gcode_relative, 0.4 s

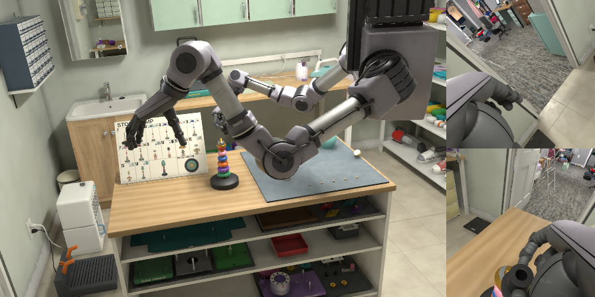R 587 -354 257, -22 33 -92, 87 48 -4, 12, tips 15 28 108, 22 63 109, 5 45 62, -12 43 55, -28 40 51. L 593 425 535, 0 0 -100, -100 0 0, 96, tips 15 12 123, 26 -105 124, 5 -106 125, -16 -106 122, -40 -102 103. Base. Camera 254 1270 901, 19 -89 -41, -98 -18 -8

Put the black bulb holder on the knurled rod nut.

T1 G91 G1 X41.3 Y13.5 Z15.9 A0.0 B-0.1 C13.1 S0.0
